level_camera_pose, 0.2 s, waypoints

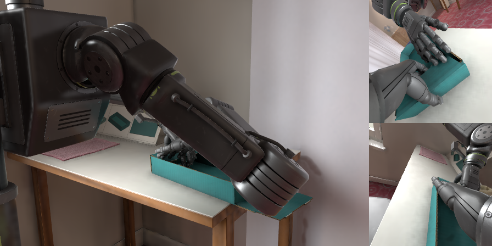R -33 302 836, -27 95 -14, -50 -1 87, 25, tips 46 87 62, 22 121 82, 4 130 85, -15 122 80, -33 103 71. L -31 317 967, 0 100 0, -69 0 72, 62, tips 13 -6 105, 17 -79 106, 4 -83 106, -10 -81 102, -23 -84 88. Base. Camera 1082, 0 20 98, 100 1 0
R492575459473595486450499587025t500500500i500500500m500500500r500500500l500500500 L492579492500600500431500572062t500500500i500500500m500500500r500500500l500500500 B500500500

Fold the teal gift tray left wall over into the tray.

R492576459473595485450500587024m496496505r500499502 L492576492505600494431508572064t500506499i500499499m500501499r500501500l500501501
